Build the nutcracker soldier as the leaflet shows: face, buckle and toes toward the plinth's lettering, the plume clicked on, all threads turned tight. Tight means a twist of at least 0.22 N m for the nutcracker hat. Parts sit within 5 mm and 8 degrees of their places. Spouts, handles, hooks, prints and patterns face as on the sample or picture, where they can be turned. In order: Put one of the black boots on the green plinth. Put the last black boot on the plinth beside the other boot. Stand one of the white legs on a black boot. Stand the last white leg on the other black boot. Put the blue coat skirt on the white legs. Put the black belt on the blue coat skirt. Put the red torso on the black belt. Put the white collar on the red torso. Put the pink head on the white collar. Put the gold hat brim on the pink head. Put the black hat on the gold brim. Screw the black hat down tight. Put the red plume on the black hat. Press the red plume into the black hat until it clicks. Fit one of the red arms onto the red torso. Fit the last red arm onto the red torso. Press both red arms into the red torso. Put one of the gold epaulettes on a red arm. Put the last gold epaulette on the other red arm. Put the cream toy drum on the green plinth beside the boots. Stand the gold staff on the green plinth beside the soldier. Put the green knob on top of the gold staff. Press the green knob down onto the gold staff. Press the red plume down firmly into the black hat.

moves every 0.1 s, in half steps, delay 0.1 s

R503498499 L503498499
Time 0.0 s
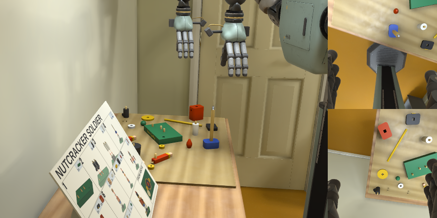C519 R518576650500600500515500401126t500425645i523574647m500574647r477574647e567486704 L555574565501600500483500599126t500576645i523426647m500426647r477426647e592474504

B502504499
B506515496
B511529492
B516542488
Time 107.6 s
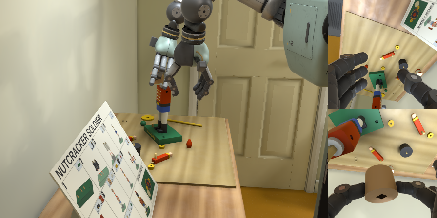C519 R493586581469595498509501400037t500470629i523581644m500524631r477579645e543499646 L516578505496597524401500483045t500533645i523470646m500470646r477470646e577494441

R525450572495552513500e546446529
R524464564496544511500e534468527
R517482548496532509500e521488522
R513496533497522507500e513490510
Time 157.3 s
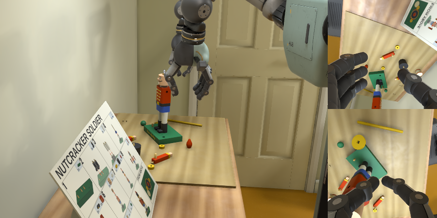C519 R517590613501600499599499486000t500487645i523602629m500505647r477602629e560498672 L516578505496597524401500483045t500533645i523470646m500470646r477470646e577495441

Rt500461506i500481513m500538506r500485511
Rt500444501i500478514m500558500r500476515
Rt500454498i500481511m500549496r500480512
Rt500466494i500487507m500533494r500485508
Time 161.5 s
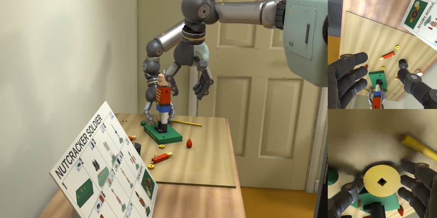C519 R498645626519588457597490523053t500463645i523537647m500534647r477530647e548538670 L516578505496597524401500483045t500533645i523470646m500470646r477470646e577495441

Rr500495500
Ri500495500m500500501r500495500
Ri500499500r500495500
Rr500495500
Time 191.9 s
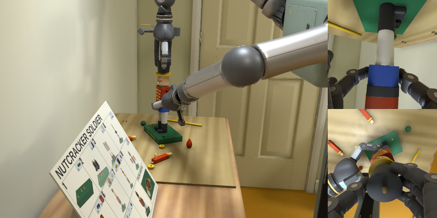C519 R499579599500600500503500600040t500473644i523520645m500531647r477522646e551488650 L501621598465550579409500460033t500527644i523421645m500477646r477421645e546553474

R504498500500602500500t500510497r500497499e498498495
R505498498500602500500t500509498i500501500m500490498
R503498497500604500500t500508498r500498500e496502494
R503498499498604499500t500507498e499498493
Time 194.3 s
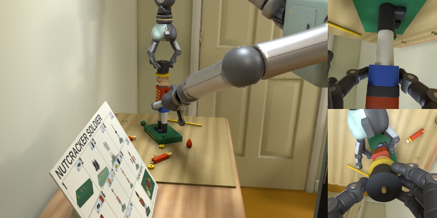C519 R499579599500600500400500490041t500472645i523522645m500530647r477522646e550491651 L501621598465550579409501459033t500527644i523421645m500477646r477421645e546553474

R503498499500534500500i500501500
Ri500502500m500501500r500501500
Rt500499500m500501500r500502500
Rt500498500i500503500m500503500r500503500
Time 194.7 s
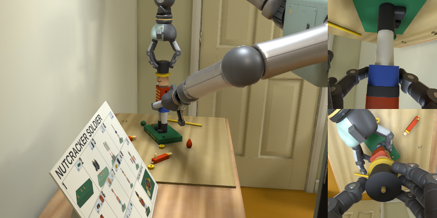C519 R499579599500600500401500512045t500470645i523523645m500532647r477523646e549492652 L501621598465550579409501459033t500527644i523421645m500477646r477421645e546553474

Rt500494500i500509501m500506500r500509501
Rt500490500i500512501m500507500r500512501
Rm500504500
R503498499500484500500t500495500
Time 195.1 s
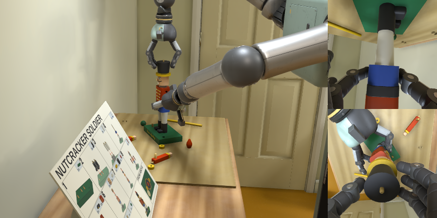C519 R499579599500600500401500512056t500464645i523531646m500537647r477532647e549492652 L501621598465550579409501459033t500527644i523421645m500477646r477421645e546553474

R503498499500462500500t500499500i500503500m500499499
R503498499499436502500t500501500i500502500e503488493
R504498500499412502500
R504498500502398501500
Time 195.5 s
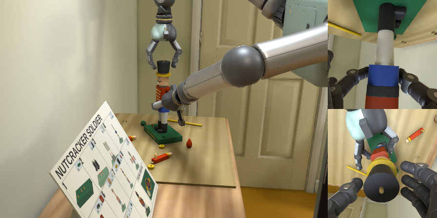C519 R499579599500600500403500476058t500461645i523536646m500537647r477536647e550491651 L501621598465550579409500459033t500527644i523421645m500477646r477421645e546553474

R503500499502396501500e505482483
R501500496500396500500
R503498497500398500500
R503498499500398500500
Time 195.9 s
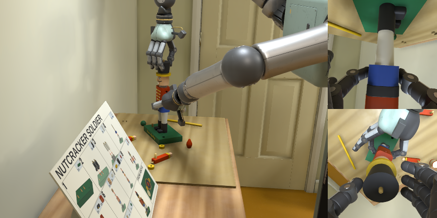C519 R499579599500600500448500415058t500461645i523536646m500537646r477536647e552487649 L501621598465550579409500459033t500527644i523421645m500477646r477421645e546553474

R504498500500400500500e499496493
R504498500500398500500
R503498499500394500500e497502497
R503498499502394501500
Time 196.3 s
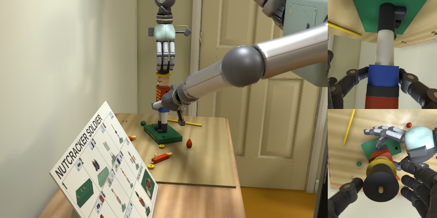C519 R499579599500600500530499405058t500461645i523536646m500537646r477536647e553485649 L501621598465550579409500459033t500527644i523421645m500477646r477421645e546553474

R502498501502396501500
R503498499500400500500e496504499
R503498499500398500500
R502500501500398500500e496508500
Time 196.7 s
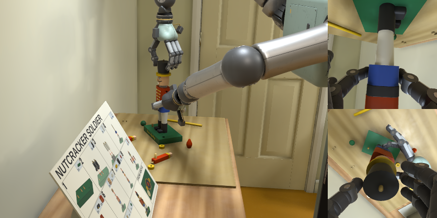C519 R499579599501600500588500452058t500461645i523536646m500537646r477536647e553485648 L501621598465550579409500459033t500527644i523421645m500477646r477421645e546553474

R502498501499398502500
R502498501500400500500e497502497
R503498499500400500500e493504495
R503500499500396500500
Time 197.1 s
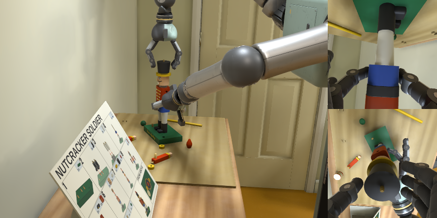C519 R499579599500600500599500517058t500461645i523536646m500537646r477536647e553485648 L501621598465550579409500459033t500527644i523421645m500477646r477421645e546553474

R503498499500396500500e495504496
R503496499500396500500
R502498501499400502500e494504498
R503498499501400503500
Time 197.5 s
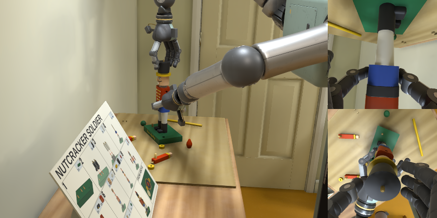C519 R499579599501600500559500581058t500461645i523536646m500537646r477536647e553485648 L501621598465550579409500459033t500527644i523421645m500477646r477421645e546553474

R503500499502400501500e496504494
R501498498500396500500e493508495
R501498498500394500500
R503498499500396500500e498500495
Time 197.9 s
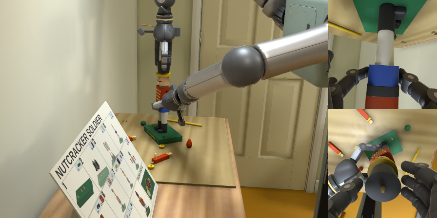C519 R499579599500600500486500599058t500461645i523536646m500537646r477536647e553485648 L501621598465550579409500459033t500527644i523421645m500476646r477421645e546553474

R503498499500400500500t500501500i500499500m500499500r500498499 Lt500471488m500542479
R501500498500414500500t500505500i500496500m500496500r500495499
R503498499500436500500t500508500i500492500m500492500r500492500
R503498499500464500500t500511500i500490500m500489500r500495500
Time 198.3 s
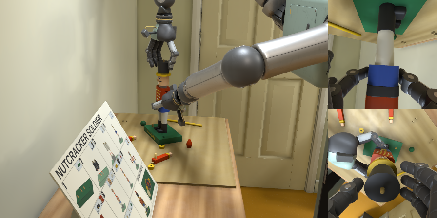C519 R499579599500600500427500568054t500463645i523534646m500535646r477533646e554484647 L501621598465550579409500459033t500527644i523421645m500476646r477421645e546553474

R503498499t500505500i500495500m500495500r500495500
R503498499500498500500t500505500i500495500m500495500r500495500
Rt500506498i500499499m500497499r500497499
Rt500514496i500495499m500492498r500494499
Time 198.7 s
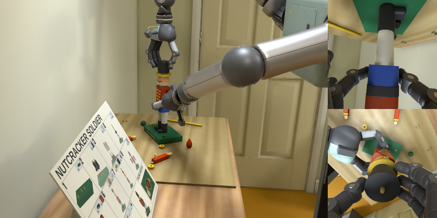C519 R499579599500600500420500560043t500469645i523527646m500530647r477527646e554483647 L501621598465550579409500460033t500527644i523421645m500476646r477421645e546553474

Rt500522493i500492498m500488497r500491498
R503498499500518500500i500492498m500487497r500492498
R503498499500540500500i500492498m500483496r500492498
R503498499500564500500t500516495i500496499m500482496r500493498
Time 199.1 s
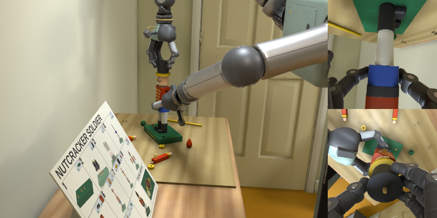C519 R499579599500600500426500567040t500473644i523521645m500531647r477523646e554483647 L501621598465550579409500459033t500527644i523421645m500476646r477421645e546553474

R502498501500586500500t500514496i500498500m500484497r500495499
R502498501500600500500t500513496i500499500m500487497r500496499
R503498499500604500500t500511497i500500501m500487498
R503498499500606500500r500497499
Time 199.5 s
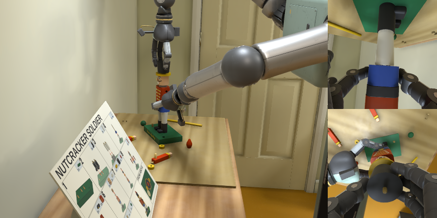C519 R499579599500600500483500598041t500473644i523521645m500531647r477522646e552487649 L501621598465550579409500460033t500527644i523421645m500476646r477421645e546553474

R503498499500602500500t500510497m500486497
R504498500500602500500t500509498e497500497
R504498500500602500500m500487498r500498500
R503498497500604500500t500509498e497500497
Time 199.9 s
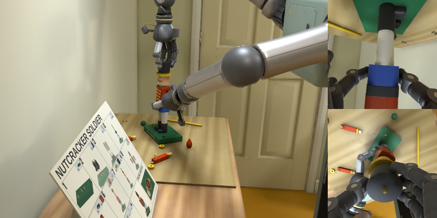C519 R499579599500600500563500577041t500472645i523521646m500531647r477523646e551490651 L501621598465550579408500460033t500527644i523421645m500476646r477421645e546553474

R503498497500604500500t500509498i500500499e500498496
R503498499500602500500t500508498i500501500m500489498
R503498497500602500500m500491498e498500495
R503498497500602500500t500508498m500489498r500499500e500496494
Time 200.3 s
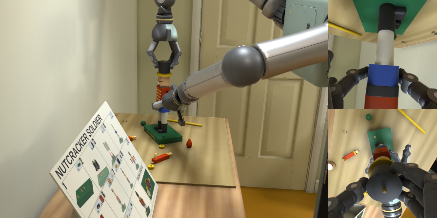C519 R499579599501600500598500520041t500472645i523522646m500531647r477523646e550490651 L501621598465550579409500460033t500527644i523421645m500476646r477421645e546553474

R503498497500600500500m500488498
R503498497500602500500t500507499e497500497
R501498498500602500500
R501498498500602500500e496506499
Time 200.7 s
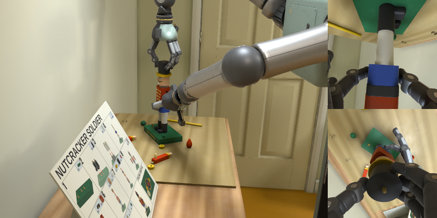C519 R499579599500600500580500440042t500471645i523522646m500530647r477523646e550490651 L501621597465550579409500459033t500527644i523421645m500476646r477421645e546553474

R501500498499604502500m500491498e500500496
R503498499500604500500t500507498m500492498r500500499
R503500499500606500500e495504496
R501500498500604500500i500501500m500490498r500501500e499496493 L502500501
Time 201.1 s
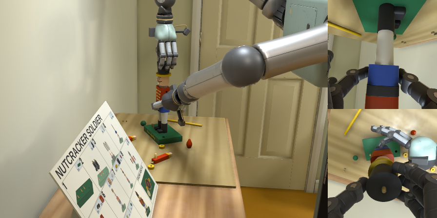C519 R499579599500600500525500403042t500471645i523522646m500530647r477523646e550490651 L501621597465550579409501459033t500527644i523421645m500476646r477421645e546553474

R501498498500602500500m500489498r500500501
R501498498500602500500t500509498i500499500r500499500e499500497
R500500500499602502500r500498500e500498496
R503498499499602502500r500498499
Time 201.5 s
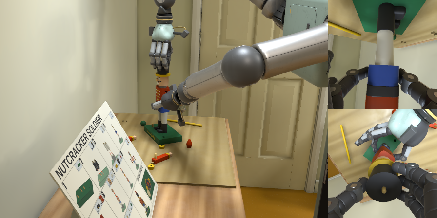C519 R499579599500600500451500413041t500471645i523522646m500530647r477523646e550490651 L501621597465550579409501459033t500527644i523421645m500476646r477421645e546553474

R503498499498606499500e497500497
R500500500498604499500t500508498
R500498500500602500500t500507499m500491498r500499500e494508498
R502498501500584500500t500503499m500496499
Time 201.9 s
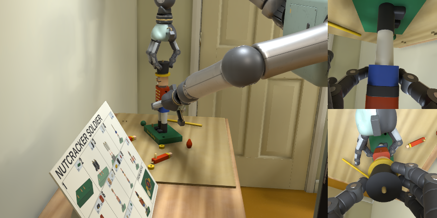C519 R499579599500600500404500472041t500471645i523522646m500530647r477522646e550490651 L500621598465550579409501459033t500527644i523421645m500476646r477421645e546553474

R502498501500562500500t500499500m500501500r500501500
R502498501500536500500i500501500
R503498499500514500500i500502500m500501500r500502500
Rt500499500m500501500r500502500
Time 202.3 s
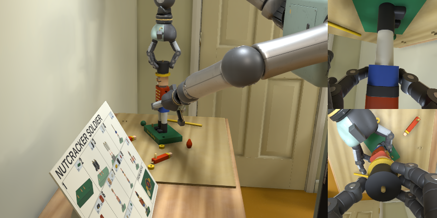C519 R499579599500600500401500512045t500469645i523522646m500532647r477523646e550492652 L501621598465550579409501459033t500527644i523421645m500476646r477421645e546553474

Rt500498500i500503500m500503500r500503500
Rt500494500i500508501m500506500r500508501
Rt500491500i500512501m500508500r500511501
Rm500505500r500510501
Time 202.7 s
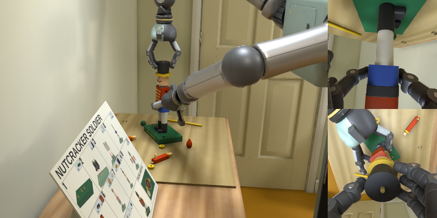C519 R499579599500600500401500512051t500466645i523527646m500535647r477528646e549493652 L501621598465550579409501459033t500527644i523421645m500476646r477421645e546553474

R503500499500484500500t500496500i500508500m500501500
R503500499500464500500t500499500
R503498499502438501500m500498500e503486488
R503498499502414501500t500501500r500501500
